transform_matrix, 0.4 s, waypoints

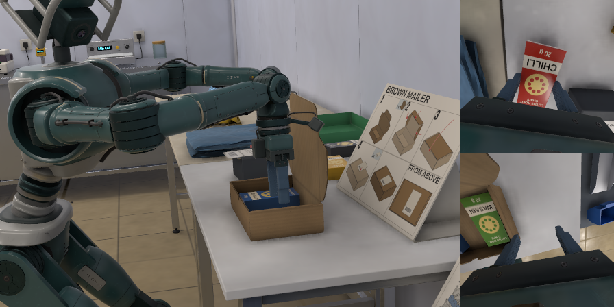R 507 -296 918, 2 -11 -99, 16 -98 11, 72. L 533 430 857, -2 1 -100, 5 -100 -1, 64. Base. Camera 442 -1549 1302, -2 97 -23, 100 1 -7
right matrix: 0.986 0.165 0.019 0.507 0.166 -0.980 -0.112 -0.296 0.000 0.114 -0.993 0.918; gripper: 0.072
left matrix: 0.998 0.053 -0.016 0.533 0.053 -0.999 0.008 0.430 -0.016 -0.009 -1.000 0.857; gripper: 0.064
base: 0.000 0.000 0.000

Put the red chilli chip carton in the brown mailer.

right matrix: 0.986 0.164 0.019 0.507 0.165 -0.980 -0.115 -0.296 -0.001 0.116 -0.993 0.918
left matrix: 0.997 0.079 -0.011 0.458 0.079 -0.997 0.005 0.328 -0.011 -0.006 -1.000 0.949; gripper: 0.061
